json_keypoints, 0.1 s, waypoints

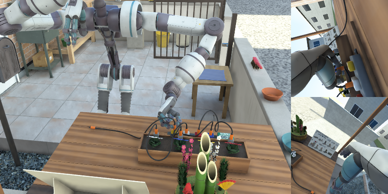R 598 69 566, 1 0 -100, 100 0 1, 119, tips 21 -14 152, 30 130 154, 6 130 155. L 579 522 104, 72 61 -34, -66 75 -7, 2, tips 24 -40 134, 27 -69 136, 9 -56 78. Camera 1709 598 926, -85 -17 -50, -19 98 -2
{"right": {"points": [596.9, 69.4, 686.2, 528.2, 69.0, 565.7, 667.2, 69.2, 566.6], "thumb": [21.3, -13.6, 151.9], "index": [30.0, 129.6, 153.6], "middle": [5.7, 130.3, 154.5]}, "left": {"points": [492.4, 449.5, 144.7, 571.6, 530.3, 103.2, 585.9, 514.0, 104.7], "thumb": [24.4, -40.3, 133.5], "index": [27.2, -68.9, 136.1], "middle": [8.9, -55.9, 78.0]}}

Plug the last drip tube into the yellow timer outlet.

{"right": {"points": [598.0, 68.8, 686.9, 528.6, 68.8, 566.9, 667.6, 68.8, 567.0]}, "left": {"points": [492.2, 449.4, 140.3, 571.9, 529.6, 98.8, 585.3, 514.5, 100.1], "thumb": [25.9, -47.3, 131.0], "index": [28.3, -62.6, 132.7], "middle": [8.9, -55.9, 77.9]}}
